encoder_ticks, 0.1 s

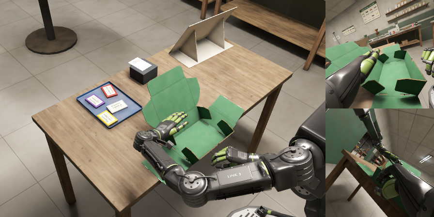R joints -8 2 -60 110 125 32 -133, 324 166 830, 59 40 -70, 57 41 71, 15, tips 15 32 124, 23 62 126, 6 61 125, -10 40 66, -22 39 60. L joints 63 53 -70 66 145 -72 -72, 501 230 909, -18 -53 -83, -34 83 -45, 30, tips 55 -104 74, 27 -144 97, 4 -153 102, -17 -144 97, -39 -121 88. Torso joints 401. Base. Camera -57 936 1921, 50 -53 -69, -70 -71 5
1959,2075,1368,3297,3472,2408,535,15,15,32,124,23,62,126,6,61,125,-10,40,66,-22,39,60,2759,2647,1250,2800,3692,1224,1233,30,55,-104,74,27,-144,97,4,-153,102,-17,-144,97,-39,-121,88,401,0,0,2048

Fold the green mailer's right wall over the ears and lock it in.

1961,2073,1368,3295,3473,2407,536,15,15,32,124,24,62,125,7,62,125,-10,40,67,-21,39,60,2759,2647,1250,2800,3692,1224,1232,29,55,-104,74,27,-143,97,4,-153,102,-17,-144,97,-40,-123,85,401,0,0,2048
